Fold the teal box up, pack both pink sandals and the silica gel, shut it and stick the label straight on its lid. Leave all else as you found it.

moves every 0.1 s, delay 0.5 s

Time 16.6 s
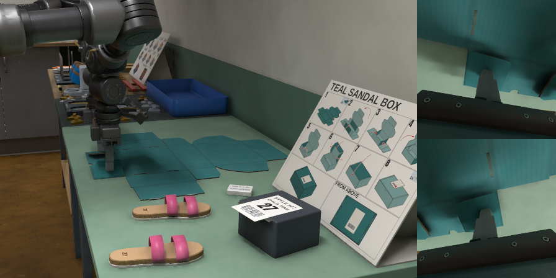C516 R435611568498600503532504405000e461511520 L421611610501600496532496405000e394512658

R552506486 L534506542
R561510499 L550510536
R563512505 L555512532
R561512508 L555511529500500500500e528510477
R560511509 L554511528e532511471
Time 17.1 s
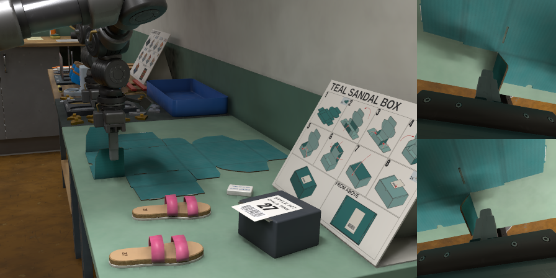C516 R443600552500600500532500405000e465500507 L417600628500600500532500405000e383501666

R559510509 L553510527
R558510509 L552512527
R551510508 L547511524
R542508507e492525526 L539509519
R524504505e493519518 L524503510
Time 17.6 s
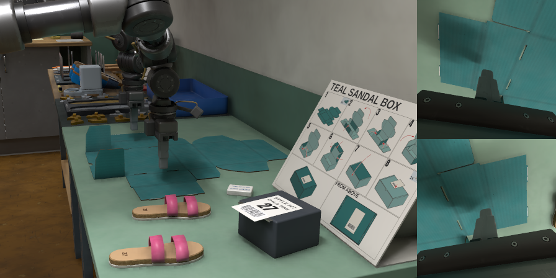C516 R475605553499600500532500405000e468504500 L443605646499600499532500405000e389506662

L510500502
hold
R499500501
hold
hold
